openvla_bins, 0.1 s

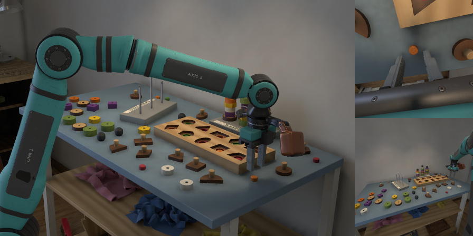R 228 135 1493, -1 94 34, 73 -22 64, 36. Camera 1512, 1 -94 -34

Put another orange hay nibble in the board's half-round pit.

127 133 130 128 128 128 84
